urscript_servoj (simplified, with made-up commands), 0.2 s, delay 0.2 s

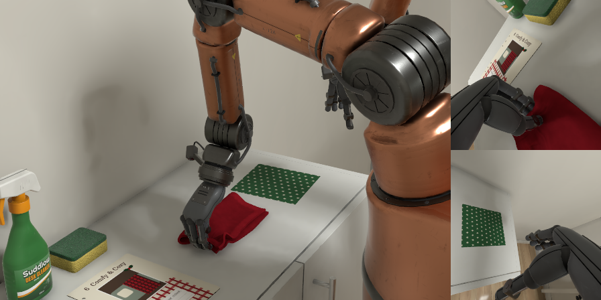R joints -59 60 -32 115 62 -13 -24, 455 67 200, 0 0 -100, 100 0 0, 81, tips 13 -10 103, 18 89 104, 3 90 105, -11 90 102. L joints 25 64 -2 99 109 -48 -6, 367 369 13, 8 -9 -99, 67 -74 12, 6, tips 12 -22 105, 18 -42 105, 3 -40 106, -11 -41 102. Torso joints 243. Camera -807 615 726, 89 -22 -40, -25 -97 0
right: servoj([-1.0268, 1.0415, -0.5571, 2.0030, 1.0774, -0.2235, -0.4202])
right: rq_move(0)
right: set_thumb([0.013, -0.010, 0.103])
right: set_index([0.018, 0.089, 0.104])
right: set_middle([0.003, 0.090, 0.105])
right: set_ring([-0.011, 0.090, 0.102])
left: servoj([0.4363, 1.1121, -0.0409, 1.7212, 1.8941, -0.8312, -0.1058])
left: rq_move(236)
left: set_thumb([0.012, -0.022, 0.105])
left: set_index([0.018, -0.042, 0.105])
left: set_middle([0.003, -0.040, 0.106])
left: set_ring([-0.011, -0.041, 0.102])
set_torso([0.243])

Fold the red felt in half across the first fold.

right: servoj([-1.0287, 1.0428, -0.5591, 2.0017, 1.0801, -0.2213, -0.4215])
left: servoj([0.4356, 1.1180, -0.0418, 1.7174, 1.8943, -0.8323, -0.1053])
left: rq_move(255)
left: set_thumb([0.015, -0.048, 0.096])
left: set_index([0.016, -0.030, 0.100])
left: set_middle([0.004, -0.034, 0.102])
left: set_ring([-0.011, -0.038, 0.102])
